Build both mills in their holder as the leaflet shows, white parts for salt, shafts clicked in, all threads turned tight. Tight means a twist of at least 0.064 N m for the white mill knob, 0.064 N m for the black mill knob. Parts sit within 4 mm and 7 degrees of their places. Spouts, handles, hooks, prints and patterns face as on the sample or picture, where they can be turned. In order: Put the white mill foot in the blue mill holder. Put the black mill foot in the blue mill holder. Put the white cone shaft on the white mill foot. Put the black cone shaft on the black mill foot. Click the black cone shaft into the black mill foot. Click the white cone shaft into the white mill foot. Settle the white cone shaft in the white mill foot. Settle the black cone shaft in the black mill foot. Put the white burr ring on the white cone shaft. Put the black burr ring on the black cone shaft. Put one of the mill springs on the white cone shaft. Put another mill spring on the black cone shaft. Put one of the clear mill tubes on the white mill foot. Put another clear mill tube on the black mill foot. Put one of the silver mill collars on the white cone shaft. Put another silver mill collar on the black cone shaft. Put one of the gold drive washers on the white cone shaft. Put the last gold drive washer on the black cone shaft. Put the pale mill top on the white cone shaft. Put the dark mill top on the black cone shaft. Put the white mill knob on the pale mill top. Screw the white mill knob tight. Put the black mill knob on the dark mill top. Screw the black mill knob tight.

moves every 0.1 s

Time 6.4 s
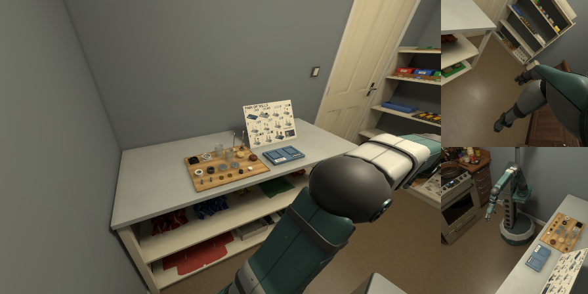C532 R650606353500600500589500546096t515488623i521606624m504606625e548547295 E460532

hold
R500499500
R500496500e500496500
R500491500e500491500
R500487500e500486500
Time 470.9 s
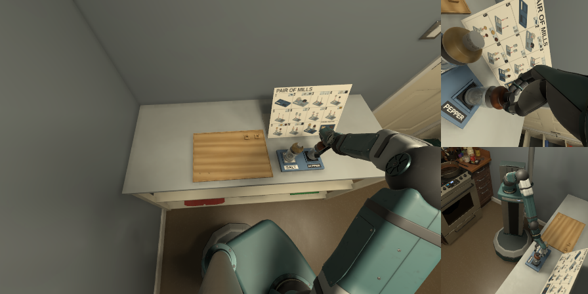C562 R627675351547588502494501600026t515526624i524567625m507566625e580561270 E562562

Rt500505500i500495500
Rt500499500i500495500m500495500
Rt500499500i500495500m500495500
Ri500494500m499500500
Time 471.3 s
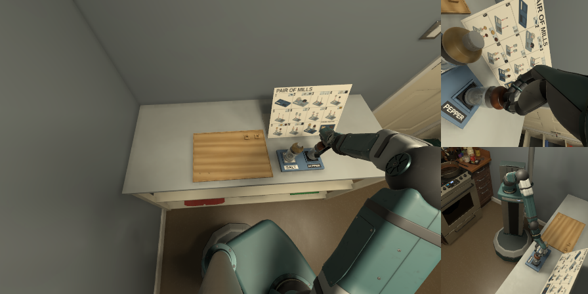C562 R627675351547588502494500600021t515526625i524562626m507562626e580561270 E562562

Rt500505499i500499499m500500499
Rt501508498i500499499m500499499
R500499499500502503500i500500499
R501499500500506506500t500505499i500498499
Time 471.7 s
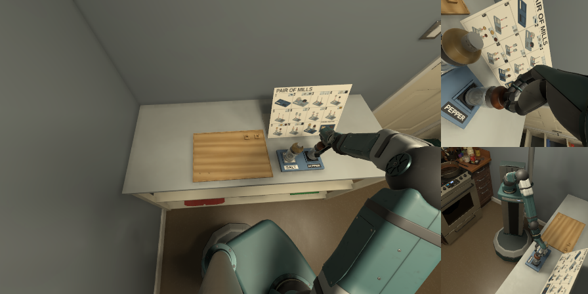C562 R627675351544590501496501600020t515528624i524563626m507563625e580561270 E562562

R503498501501513512500
R504498501502522519500
R505498500505530525500
R505498499509537527500
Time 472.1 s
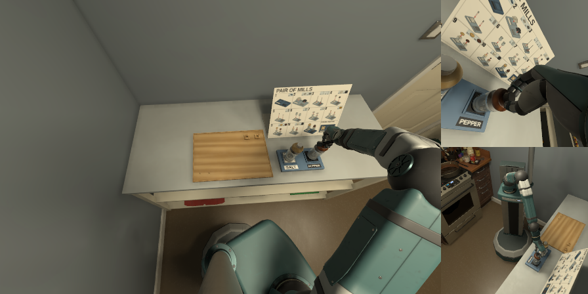C562 R627675351515599495531500595019t515528624i524562625m507563625e582562269 E562562

R505499498514541527500
R505500497518542526500t502505499m500497499
R504500495520540522500i499497500
R503501494521534518500t502506499
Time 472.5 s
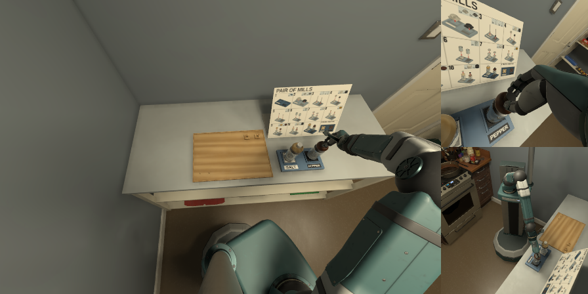C562 R628675350484596522579499562019t515528624i524562625m507562625e584561268 E562562

R501501495519526513500
R501500497515517509500i499497499
R501500498509510505500
R500500499504504502500
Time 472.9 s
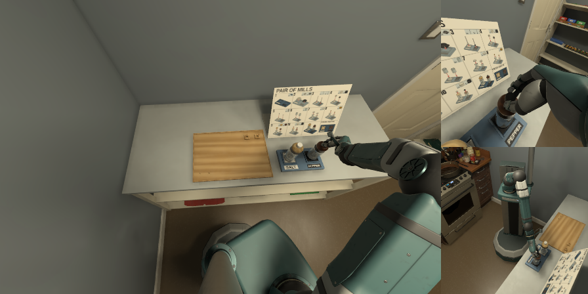C562 R628675350480588543591500543019t515528624i524562626m507562625e585561267 E562562

hold
hold
hold
R500499501496496498500t501503500i500498500m500499500
R500499502492491496500t500501500i500501500m500500501
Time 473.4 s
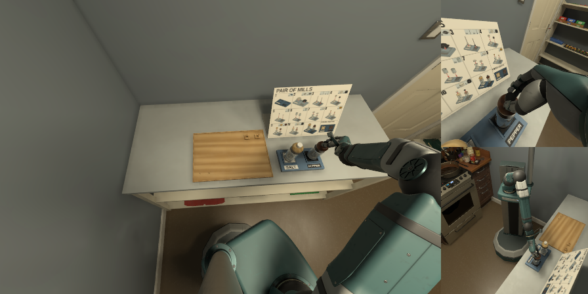C562 R628675350480589541590500544019t515528624i524563626m507562625e585561267 E562562

R499499503486483492500t500498500i500502500m500502500
R499499505481475487500t500496500i500504500m500505500
R497499505479467482500t500496500i500504500
R496499504480462479500
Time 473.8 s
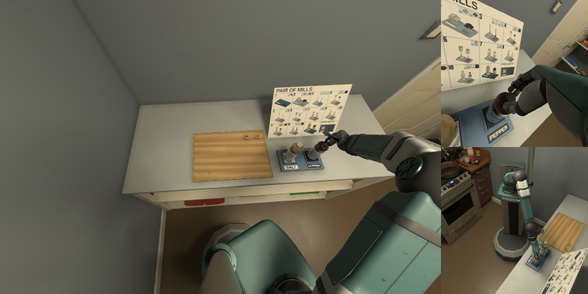C562 R628675351489599512569499572026t515525625i524566626m507566625e584562268 E562562

R495499503483459475500t500499500i500503500m500503500
R495500502486459473500t500501500
R494501501490463473500
R494502499494469476500
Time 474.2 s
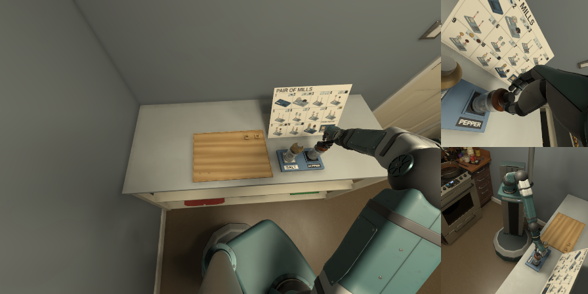C562 R627675351525597496519500598029t515524625i524569626m507568625e581561269 E562562

R496501499497478481500
R498500499499487488500
R499500500500494494500
hold
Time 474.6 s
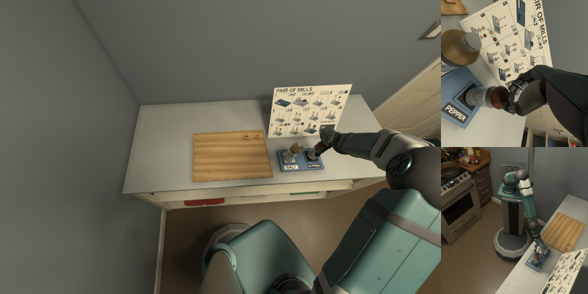C562 R627675351545589501496501600029t515525625i524569626m507569625e580561270 E562562

hold
hold
Rt500506499i500493499m500495500
hold
Rt500506500
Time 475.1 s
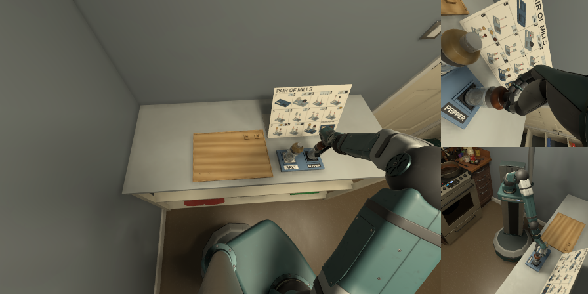C562 R627675351545589501496500600022t515528624i524564625m507565625e580561270 E562562

Rt500499500m500495500
Ri500501500m500495500
Rt500503499i500499500m500499500
Rt501508498i499498499m499500499
Rt501507499i499498500
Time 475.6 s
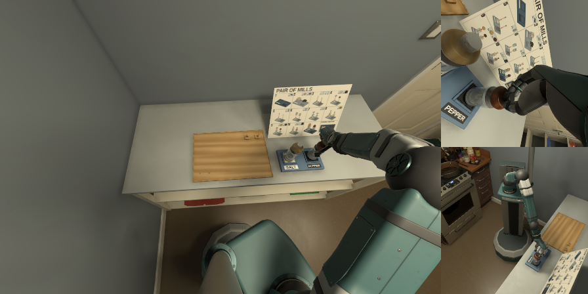C562 R627675351545589501496500600020t515528624i524563625m506563625e580561270 E562562

R500500500500502502500t500505499
R501499500500506506500i500498500
R503499500501513512500m500498499
R504498501502521518500
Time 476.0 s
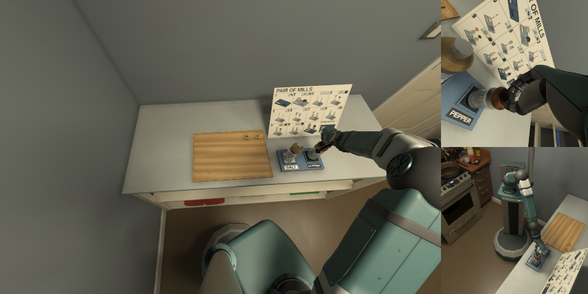C562 R627675351533594497509500600020t515529624i524564626m506564625e581561269 E562562

R505498501505529523500
R506499500509536526500
R506499498513540526500
R505500496517541525500
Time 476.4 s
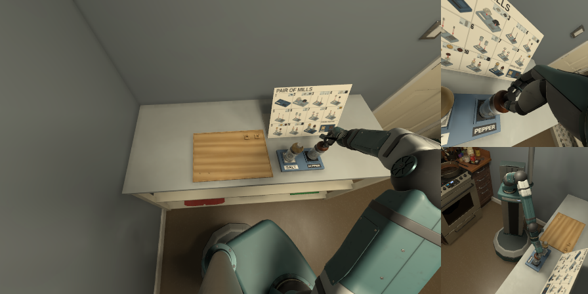C562 R628675351495600504558500581020t514529624i524563626m506563625e583562269 E562562

R503501495520538521500t501505499i499497499
R503501495521533517500
R502501495518525513500
R501500497514517509500t502505499
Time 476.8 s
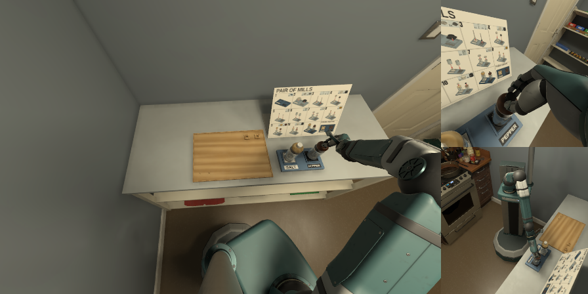C562 R628675350481592535587500549019t514529624i523563625m506563625e584561267 E562562

R501500498509510505500
hold
hold
hold
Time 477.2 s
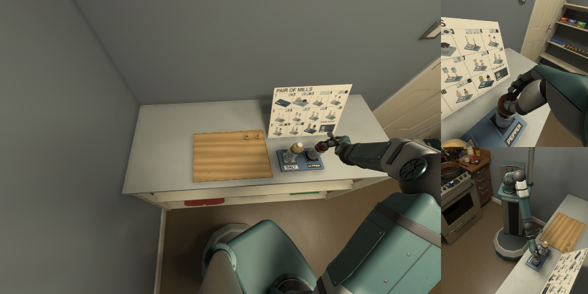C562 R628675350480589541590500544019t514529624i523563625m506563624e585561267 E562562

R500500501496496498500t501503500i500499500
R500500502492491496500t499500500i500499500m500500501
R499499503486483491500t500498500i500502500m500502500
R498499504482475487500t500496500i500504500m500505500
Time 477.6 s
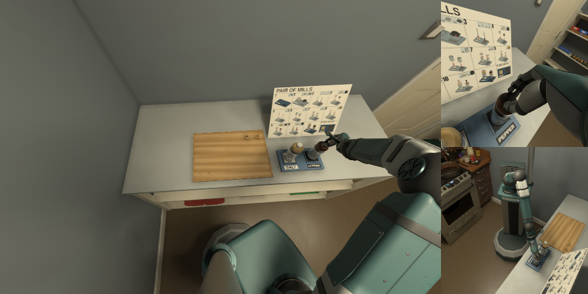C562 R628675350483595525581499559022t514527624i524564626m506564625e584561267 E562562

R497499505480468482500
R497499505480462479500t500498500i500504500
R496499503483459475500
R494500502487459474500m500501501
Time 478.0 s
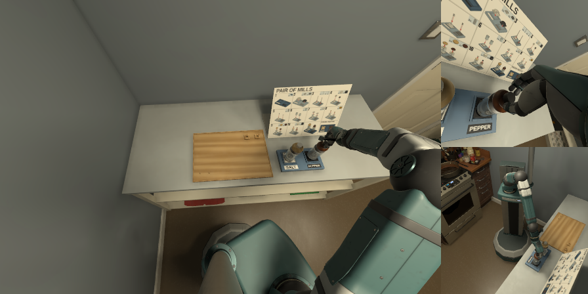C562 R628675351511599496537499593028t514525624i524569626m506568625e583562269 E562562

R494501500491464474500
R495501499494470476500t501500500
R496501499497479482500
R497501499499487488500
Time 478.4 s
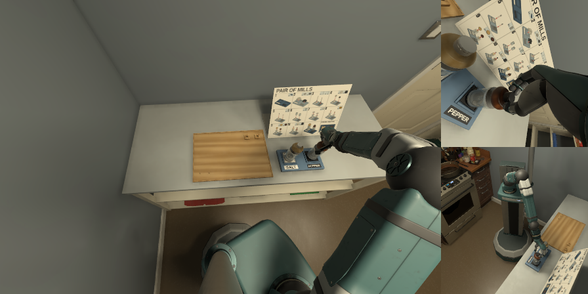C562 R627675351541591500499501600029t515525624i524569626m506568626e580561270 E562562

R499500500500494494500
hold
R500500500
R500500499500500500500
hold
R500500500t500505500i500495500m500495500
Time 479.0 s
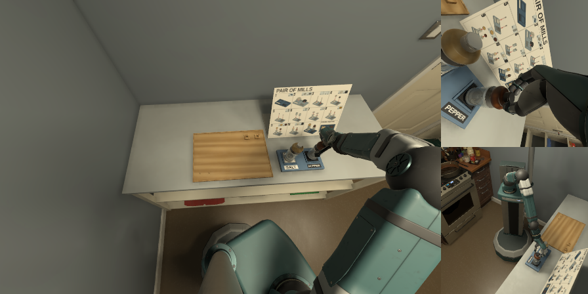C562 R627675351545589501496501600029t515525624i524569626m506568626e580561270 E562562

hold
Rt500505500i500494500m500494500
Rt500499500i500494500m500494500
Rt500499500i500494500m500499500
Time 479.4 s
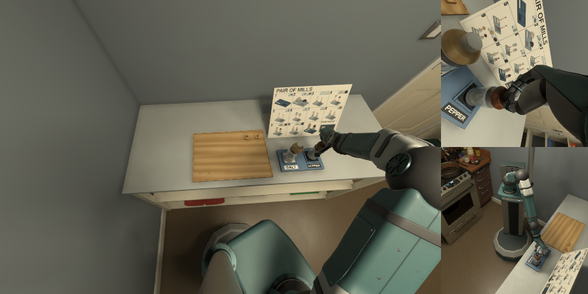C562 R627675351545589501496501600021t515527625i524563626m506562626e580561270 E562562

Rt500504499i500499499m500499499
Rt501508498i500499499m500498498
R501499500500504504500i500500499m500498499
R502499500501509509500t500506499i500498499
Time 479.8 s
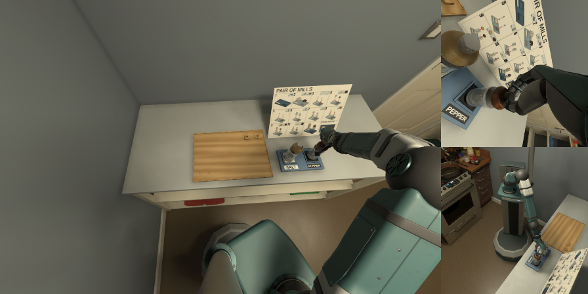C562 R627675351541591500500501600019t515529624i524563626m506563625e580561270 E562562

R503498501502517515500
R504498501503525521500m500497499
R505498500507533525500i499498500
R506499498511538526500
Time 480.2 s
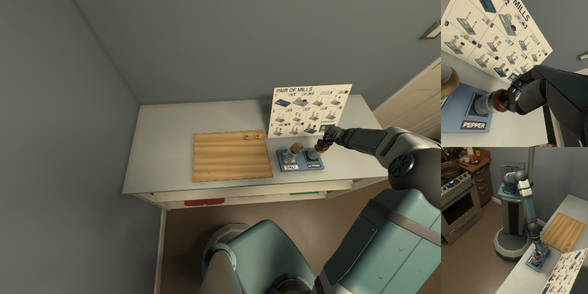C562 R627675351510599497538499592019t515528624i524562625m506563625e582562269 E562562

R505500497515541525500
R504500496519541524500
R503501495520536520500t501506499
R502501495520530516500t502505499
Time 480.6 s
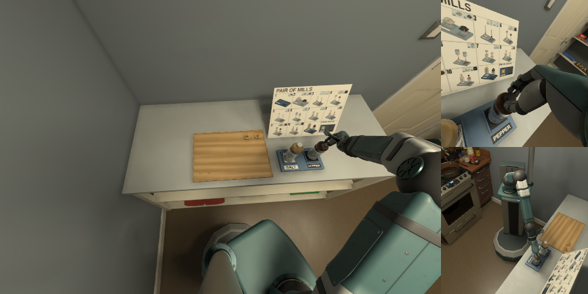C562 R628675350482595525581500558019t514529624i524563626m506562625e584561268 E562562

R501501496516521511500
R501501497511513506500
R500501499506506503500
R500500500
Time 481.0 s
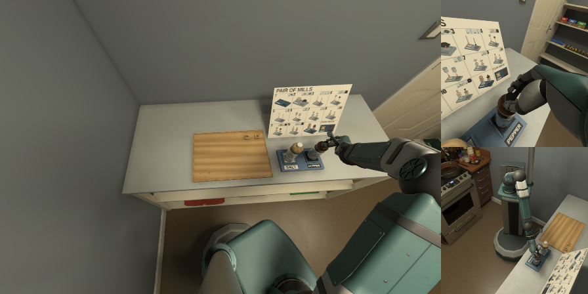C562 R628675350480589542590500544019t515528625i524563626m506562625e585561267 E562562

hold
hold
R500500501496496498500t501503500i500499500m500499500
R500500502492491496500t500501500i500501500m500499500
R499499503487484492500t500498500i500502500m500502500
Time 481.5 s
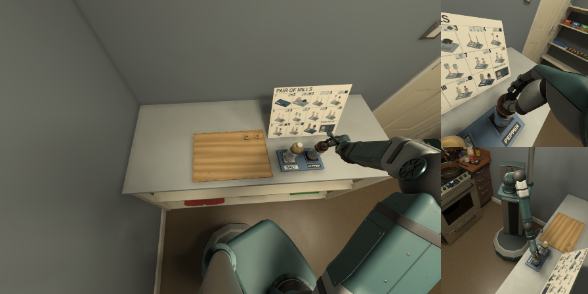C562 R628675350481592535587500549020t515528625i524563626m506562625e584561267 E562562

R498499504482476488500t500496500i500504500m500505500
R497499505480468483500t500495500i500505500m500506500
R496499505481462479500t500497500m500504500
R496500503483460476500t500499500i500503500m500502500
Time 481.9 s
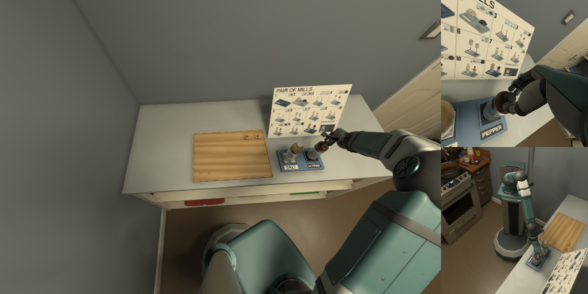C562 R628675351496600504558499581029t515523625i524568626m506568625e583562269 E562562

R495500502486460474500t500501499m500501500
R494501501491464474500
R495501500495470476500
R497501499497479482500i500499499
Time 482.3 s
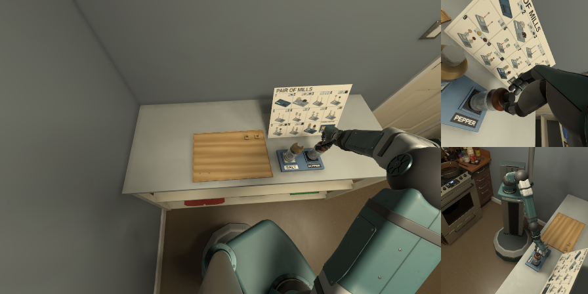C562 R627675351533594497509500600030t515524624i524569626m506568625e581561270 E562562

R498500499499487488500
R498500499500494494500
hold
R500500500
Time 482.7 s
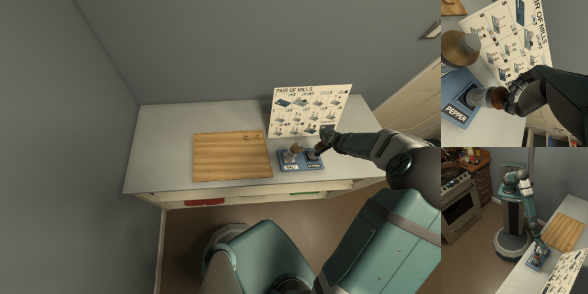C562 R627675351543590501497500600029t515524624i524568625m506568625e580561270 E562562

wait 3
Rt500504500i500497500m500495500
hold
Ri500496500
Rt500503500i500496500m500495500
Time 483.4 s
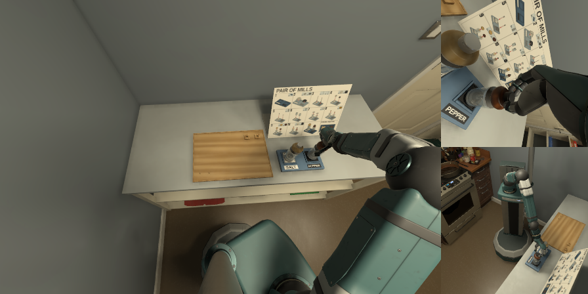C562 R627675351543590501498500600022t515527624i524565625m506564625e580561270 E562562

Rt500498500m500495500
Ri500496500m501500500
Ri500496500
Ri500496500m500501499
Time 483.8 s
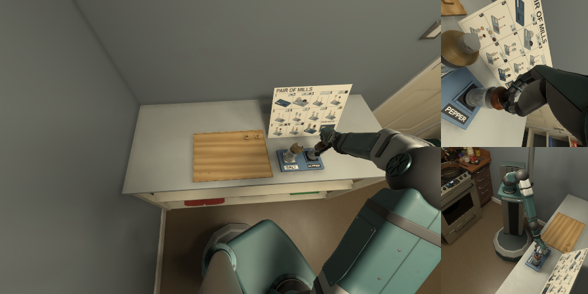C562 R627675351543590501498500600022t515525624i524561625m507563625e580561270 E562562

Rt500502500i499500500m500497499
Rt500504499
R500500500500502502500
R501499500500505506500i500499500
R503499500501512511500t500503500i500498499m499497499
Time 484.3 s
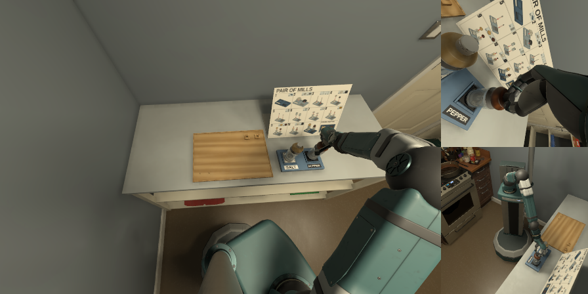C562 R627675351540592499501500600020t515527624i523562625m507562625e580561270 E562562

R504499500502520518500
R505498500505528523500
R505498499509535525500
R505499498513539525500
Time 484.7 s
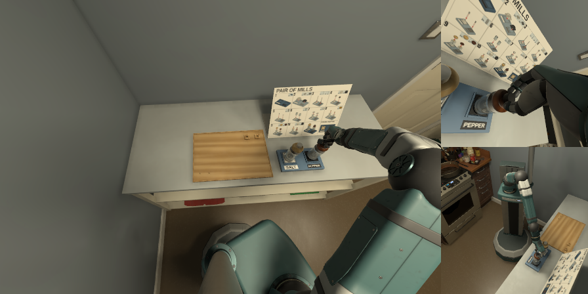C562 R627675351509599496539500592020t515527624i524561625m506561625e582562269 E562562

R505500496517540524500
R504501495519537521500
R502501495520532517500t501504499
R501501495517525513500
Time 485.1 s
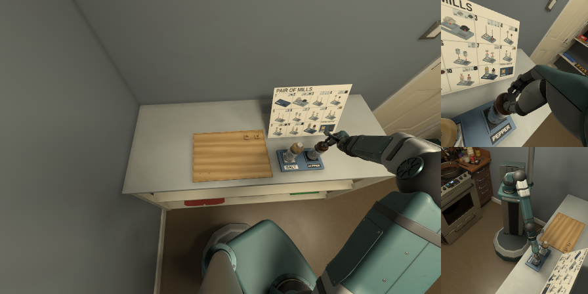C562 R628675351483595525581499559020t515527624i524561625m506561625e584561268 E562562

R501501496513516509500
R501501498508509504500
hold
hold
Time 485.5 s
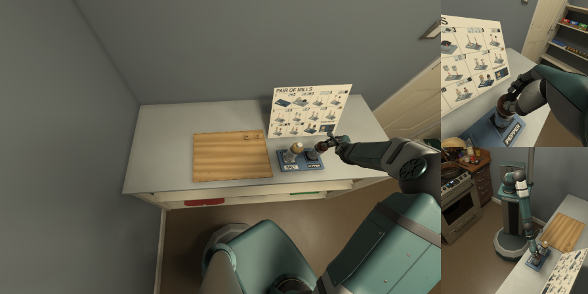C562 R628675350480590540589499545020t515527624i524562625m506561625e585561267 E562562

R499500501496497499500t500503500
R499500502492492496500t500501500i500499500m500499500
R499499503487484492500t500499500i500501500m500501500
R498499504483476488500t500497500i500503500m500504500
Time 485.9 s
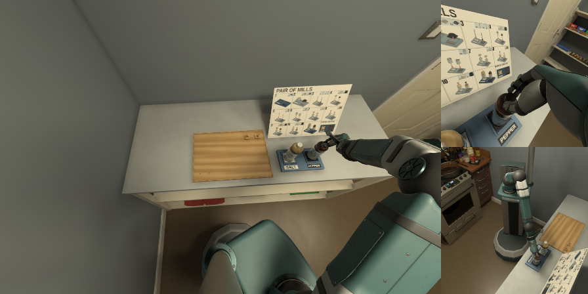C562 R628675350482594528583500556021t515526624i524562625m506561625e584561267 E562562

R497499505481469483500t500496500i500504500
R497499504482464480500t500497500
R496499503484461477500t500501500i500503500m500504500
R495500502487461475500t500501500i500503500
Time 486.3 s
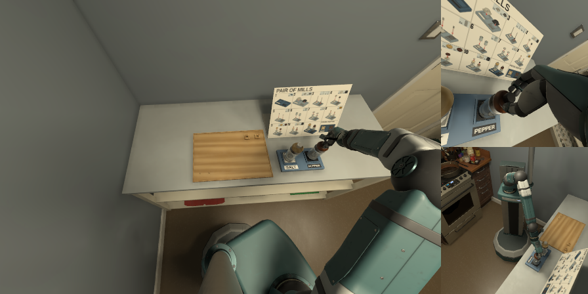C562 R628675351505600498546499589028t515523624i524566625m506566625e583562269 E562562

R494501500491465475500
R495501499494471478500
R497501499497480483500m500501500
R498501500499487489500
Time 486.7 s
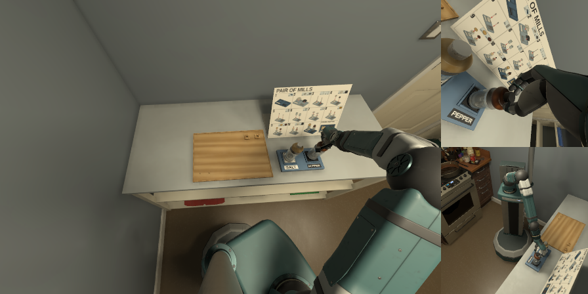C562 R627675351537593498505500600029t515524624i524568625m506568625e581561270 E562562

R498500500500494494500
R499500500500498498500
hold
hold
Rt500505500i500496500m500496500
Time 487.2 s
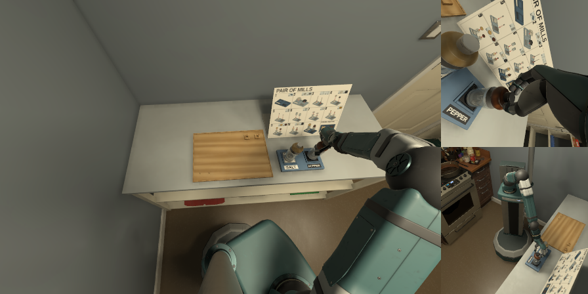C562 R627675351542591500499500600029t515524624i524568625m506569625e580561270 E562562

hold
Rt500505500i500496500m500496500
Rt499500500i500496500m500496500
Rt500499500i500496500m500496500
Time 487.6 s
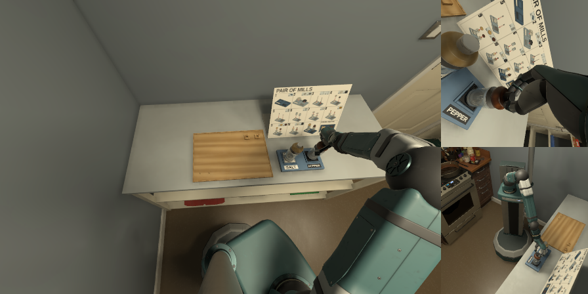C562 R627675351542591500499500600021t515528625i524564625m506564625e580561270 E562562

Ri500496500m500496500
Ri500495500m500501500
Rt500505499i500500499m500500499
Rt500508498i500500499m500499499
Rt500506499
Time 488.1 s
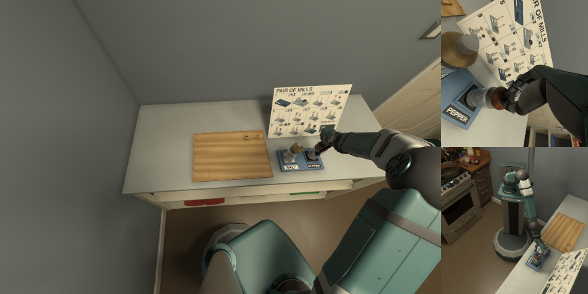C562 R627675351542591500499500600020t515528624i524562625m506563625e580561270 E562562

R501499500500503503500i499498500
R501498501500508507500
R503498501502517515500
R505498500505528522500
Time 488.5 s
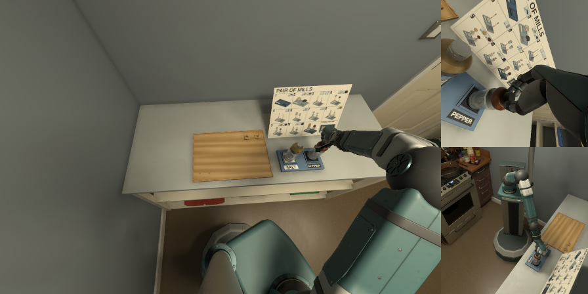C562 R627675351531595496512500599020t515528624i524562625m506563625e581561270 E562562

R506498499509537527500
R506499498514543529500
R505500496519545527500
R504501495522542523500t501505499i500497499m500498500
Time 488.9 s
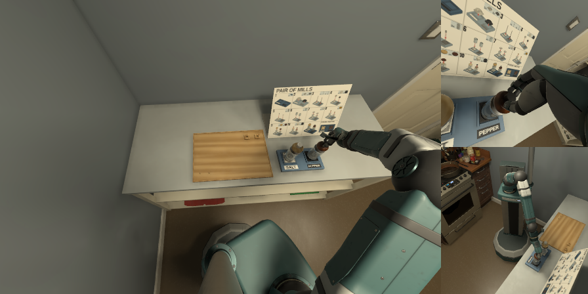C562 R628675351491599509565499576019t514528624i524562626m506563625e584562268 E562562

R503501494521533518500
R502501496516522512500
R501500497510513506500t501504499
R500500499505505503500i499498499
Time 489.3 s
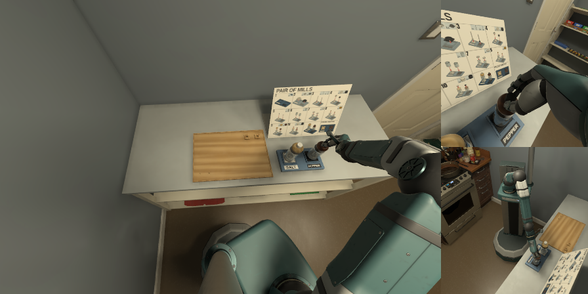C562 R628675350480591536588500548019t514528624i524562625m506563625e584561267 E562562

hold
R500500500500500500500t502504499
hold
R500499500498497498500t501502500i500499500m500499500
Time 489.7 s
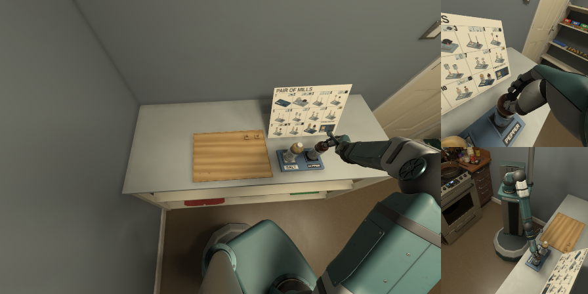C562 R628675350480590538588500547019t515528624i524563625m506562625e584561267 E562562

R500499501493492496500t499500500i501500500m500501500
R499499503487483491500t499498500i500502500m500502500
R498499504481473486500t499496500i500504500m500505500
R497499505479463480500
